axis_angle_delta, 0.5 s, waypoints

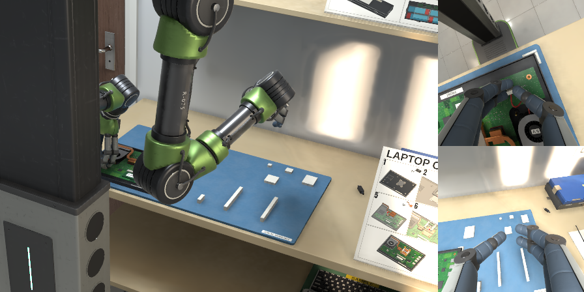R 492 -278 1121, 73 -8 -68, -8 -100 3, 15, tips 0 -17 146, 12 16 146, -12 15 147. L 396 198 887, -32 -9 -94, 43 87 -23, 2, tips 0 11 145, 12 -5 145, -12 -11 147. Base. Camera -997 -737 1854, 82 33 -47, 41 -91 7

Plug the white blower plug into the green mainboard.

right position: 0.0 0.0 0.0; gripper: 1.5; thumb: 0.0 0.0 0.0; index: 0.0 0.0 0.1; middle: 0.0 0.0 0.0
left position: 0.0 0.0 0.1; rotation: -0.14 0.98 0.15 0.1; gripper: 0.0; thumb: 0.0 -0.5 -0.2; index: 0.0 0.3 -0.1; middle: 0.0 0.9 -0.4
base: 0.0 0.0 0.0
